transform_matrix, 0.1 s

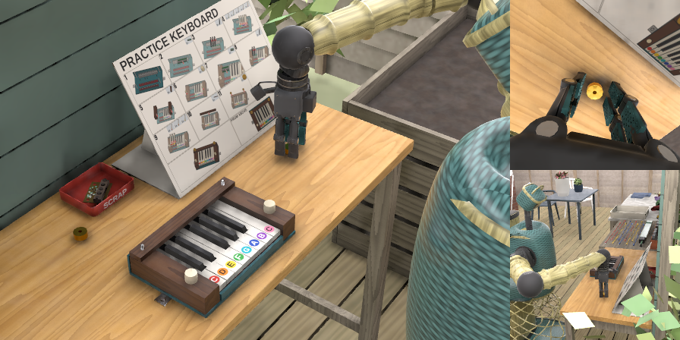R 602 -180 27, 0 0 -100, 30 -95 0, 42. Camera -189 1018 1049, 47 -64 -61, -80 -60 0
matrix: 0.953 0.302 -0.002 0.602 0.302 -0.953 0.002 -0.180 -0.001 -0.002 -1.000 0.027; gripper: 0.042

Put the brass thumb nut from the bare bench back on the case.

matrix: 0.953 0.302 -0.002 0.602 0.302 -0.953 0.002 -0.180 -0.001 -0.003 -1.000 0.027
